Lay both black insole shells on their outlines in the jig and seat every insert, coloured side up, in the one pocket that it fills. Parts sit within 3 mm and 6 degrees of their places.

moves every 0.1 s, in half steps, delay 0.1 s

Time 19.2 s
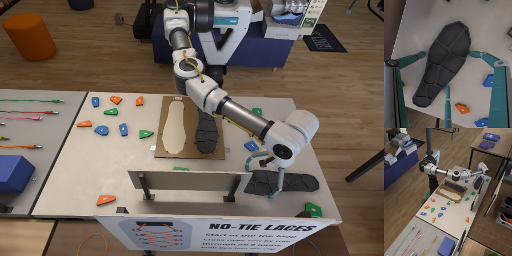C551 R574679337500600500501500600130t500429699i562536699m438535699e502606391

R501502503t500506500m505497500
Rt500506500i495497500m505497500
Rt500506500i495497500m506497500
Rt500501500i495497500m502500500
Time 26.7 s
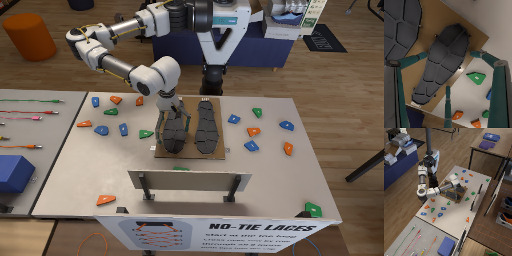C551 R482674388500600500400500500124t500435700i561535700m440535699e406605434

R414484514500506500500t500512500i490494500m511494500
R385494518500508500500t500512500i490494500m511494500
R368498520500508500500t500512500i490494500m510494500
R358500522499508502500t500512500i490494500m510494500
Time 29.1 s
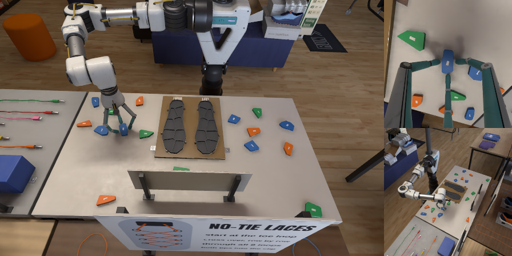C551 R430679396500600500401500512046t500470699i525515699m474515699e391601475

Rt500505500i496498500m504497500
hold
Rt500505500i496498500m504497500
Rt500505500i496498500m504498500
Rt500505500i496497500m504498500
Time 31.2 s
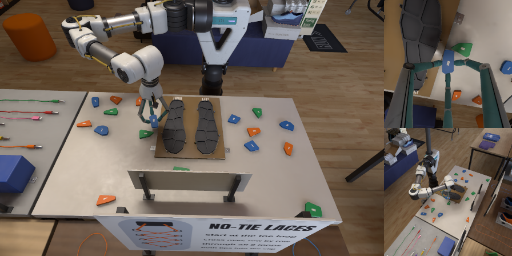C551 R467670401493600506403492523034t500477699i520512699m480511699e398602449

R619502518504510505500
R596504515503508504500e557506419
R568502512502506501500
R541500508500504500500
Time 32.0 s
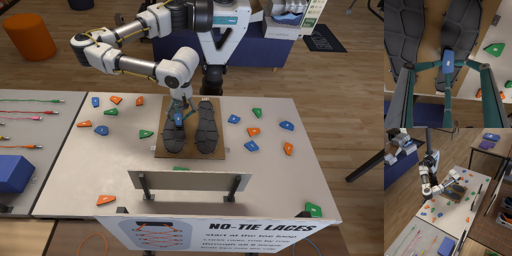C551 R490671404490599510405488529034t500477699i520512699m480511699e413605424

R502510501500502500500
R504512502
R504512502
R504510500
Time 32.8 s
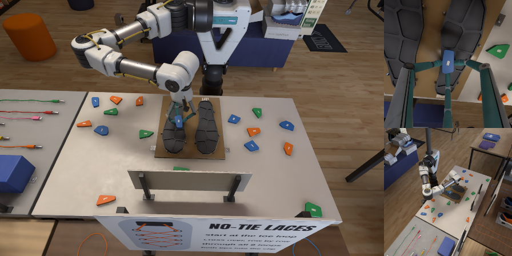C551 R491674404490599510405488530034t500477699i521512699m480511699e414606424

Rt500499500i501500500m499500500
Rt500499500i501501500m499501500
Rt500498500i502501500m498501500
Rt500498500i502501500
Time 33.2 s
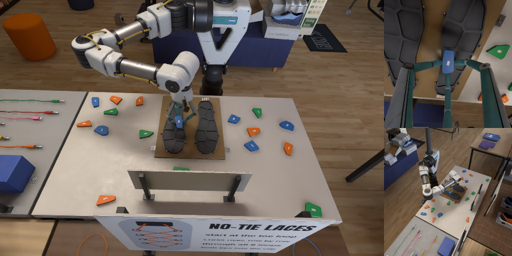C551 R491675403490599510405488530037t500475699i522513699m478512699e414606423

hold
Rt500499500m499501500
R504496502t500499500
R501490503495500497500m499501500
R498482504490500493500t500497500i502501500m497502500
R487476507488498489500
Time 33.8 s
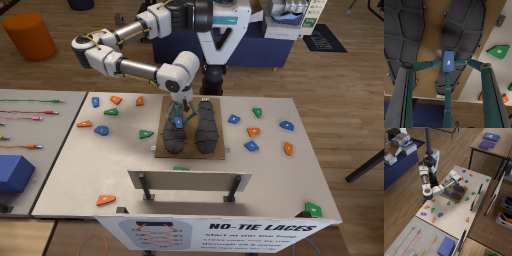C551 R491674403491599509405488530042t500473699i524514700m477513699e414606424

R471476512489494487500
R443484515490488488500
R415490521494484490500
R388496526496482494500
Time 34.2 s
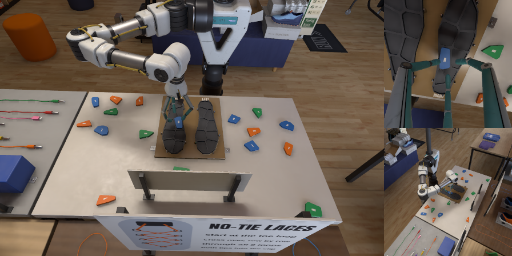C551 R486671404498600502404497527047t500470699i525515700m474515699e406604434

R373498529499482497500
R366498530500480500500
R363498531499480502500
R363496531499480502500
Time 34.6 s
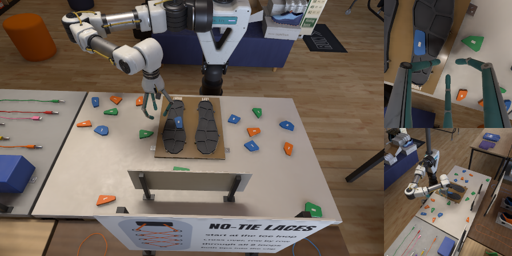C551 R465671409501600500401501516047t500470699i525515700m474515699e394602462

R363496531499480502500
R363498531499480502500e499482634
R366502530500480500500e505488622
R375508528500480500500
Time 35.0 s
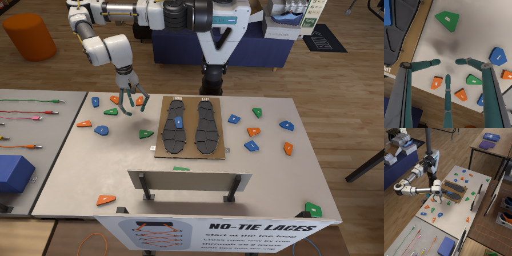C551 R439671414501600500400501503047t500470699i525515700m474515699e391598488

R390514527501480503500
R418516519501484503500
R446514513499488502500
R474508507
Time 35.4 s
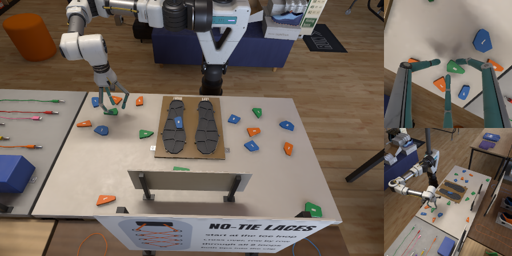C551 R419673418501600500400501492047t500470699i525515700m474515699e392596503

hold
hold
hold
R504504502
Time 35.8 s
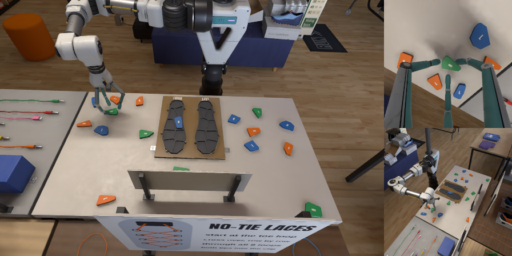C551 R415674419501600500401500489047t500470699i525515700m474515699e393596505

R504510500
R504518500
R503522499
R502518501
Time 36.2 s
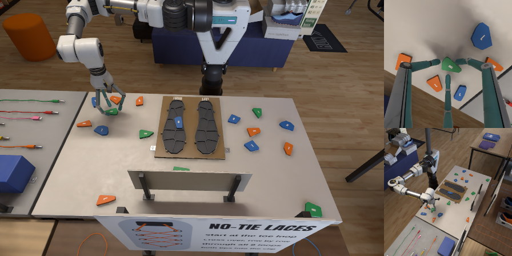C551 R415677419500600500401500489047t500470699i525515700m474515699e393596505

R502512501t500502500i497499500m502499500
Rt500505500i495497500m504497500
hold
R504498502t500505500i496497500m504498500
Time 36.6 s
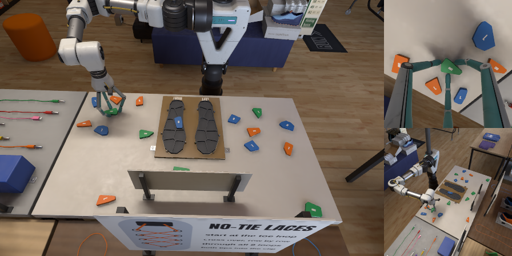C551 R415679418500600500401500489040t500474699i522513700m477513699e393596504

Rt500505500i496497500m504498500
Rt500505500i495497500m504498500
Rt500502499i495497498m504497498
Rt500503499i494497498m506497498
R502494501
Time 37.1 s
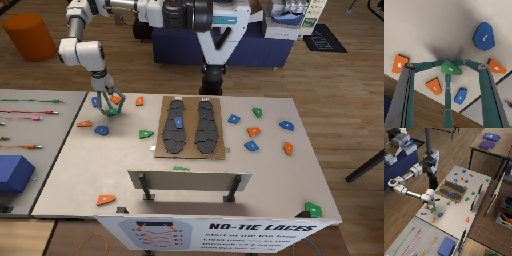C551 R415679419500600500401500489034t500477700i519511700m479512699e393596504

R502480501
R504462502500502500500
R515452501500510500500
R532450499500526500500e498510490
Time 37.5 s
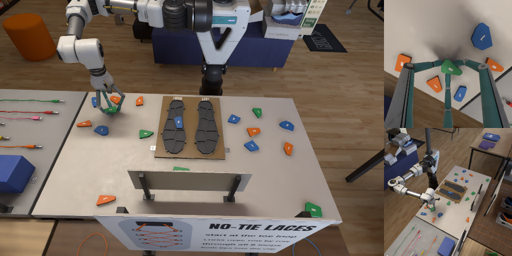C551 R416676418500600500401500490034t500477699i519511700m479512699e393596505

R565464495500550500500
R596480493498570499500
R624494491496584498500
R641498492495590497500
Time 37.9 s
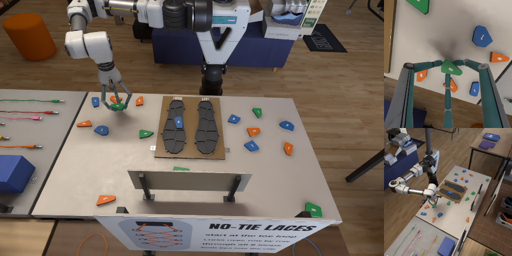C551 R428670417500600499402501522034t500477699i519511700m479512699e392597501

R651498490493594496500
R654498489491594495500
R654498489490594493500
R651498490491594491500
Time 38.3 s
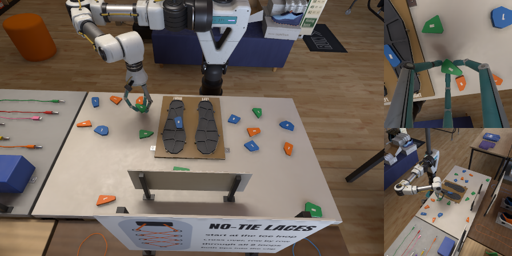C551 R454670415500600494430504571034t500477699i519511700m479512699e391599484

R639500493494594490500e525518360
R624502494497588489500e534516367
R592502496497572492500e531508399
R564502499499550493500
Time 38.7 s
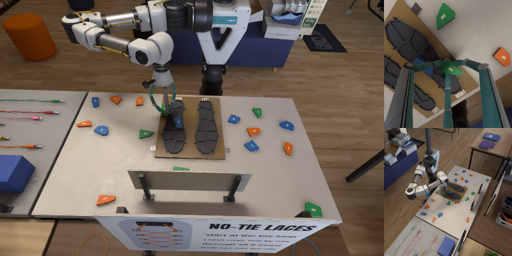C551 R478671412501599490478510597034t500477699i519511700m479512699e395602457

R531500500500528496500
hold
R504498502
hold
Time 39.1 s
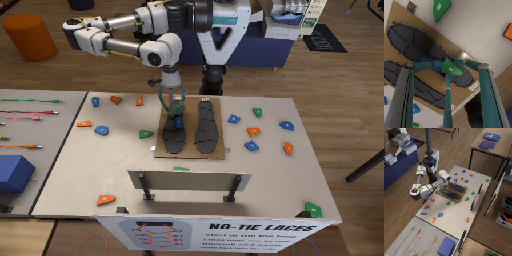C551 R484671412501599489495511599034t500477699i519511700m479512699e399603447

hold
R503504499
R501508498
R501512498
R502512501
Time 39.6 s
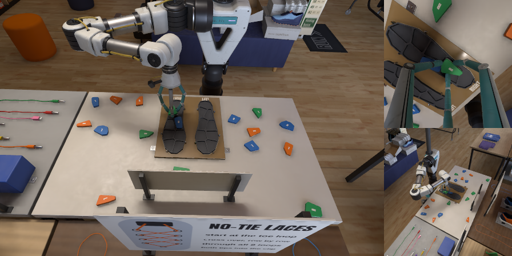C551 R484672412501599490495511599034t500477699i519511700m479512699e399604447

R503510504
R504506506499500502500
R503502508
R503500508t500503499i496498499m503498499
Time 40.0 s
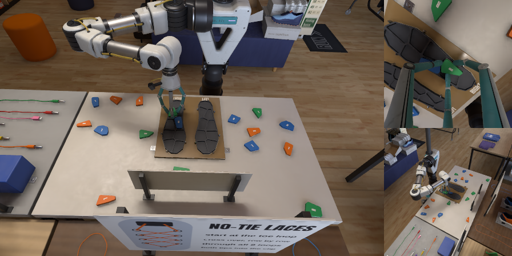C551 R484674412501599489495511599034t500477699i519511700m479512699e399604447

Rt500501500i499499500m501499500
Rt500499500i501500500m499500500
Rt500498500i501501500m499501500
Rt500498500i502501500m498501500
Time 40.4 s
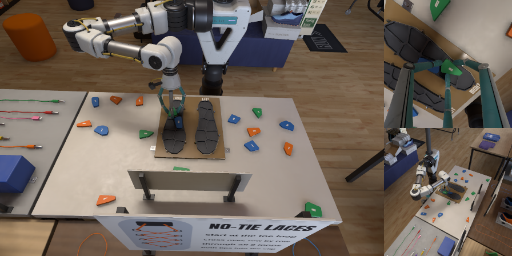C551 R484675413501599489495511599036t500476700i520511700m478512700e399604447

Rt500498500i502501500m498502500
Rt500498500i503502500m499501500
hold
R501496503502500501500t500499500
R502490501506500501500
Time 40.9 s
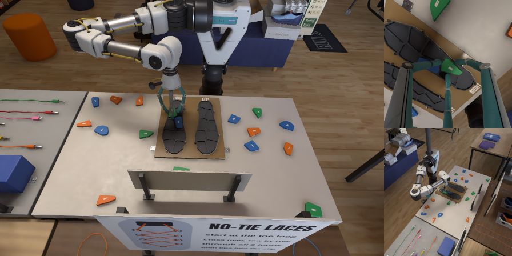C551 R484675413501599489495511599042t500473700i524513700m476514700e399604447

R504482497511500501500t500497500i502501500m498501500
R515476492513502500500t500492500i506504500m494504500
R530476486513502500500
R557482473511504501500
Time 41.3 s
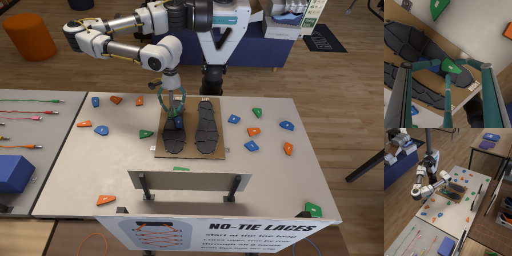C551 R484672412500600495495505600049t500469700i526515700m474515700e400604444

R583490462506506501500
R609496450502508501500e583506383
R623498444500508500500
R631498441500508500500
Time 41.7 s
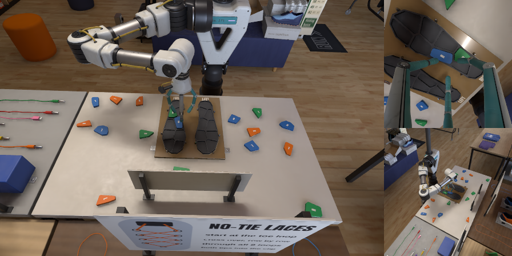C551 R497671406500600500499500600057t500465700i530518700m470518700e411605426

R632498440500508500500
R632498440498508499500
R632498440498508499500
R632498440498508499500
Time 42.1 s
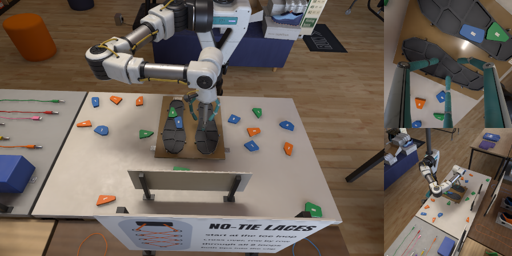C551 R520671395500600501504499600057t500465700i530518700m470518700e433606406

R635498439498508499500e621494443
R633498438498508499500
R631502441498508499500
R620508445498506499500
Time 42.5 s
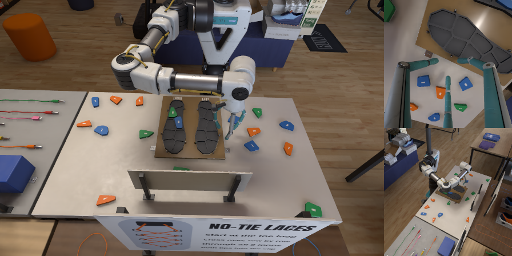C551 R544671383499600501509499600057t500465700i530518700m470518700e457606394

R606514451496506498500
R579516464496506498500
R551514479
R525508490
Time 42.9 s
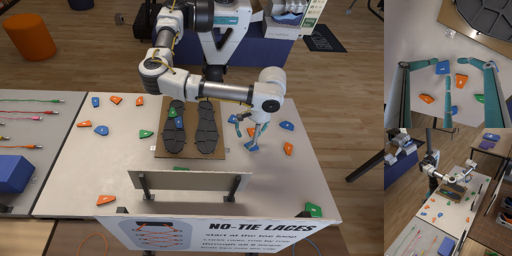C551 R563673374499600501513499599057t500465700i530518700m470518700e477606390

hold
R504500500
hold
hold
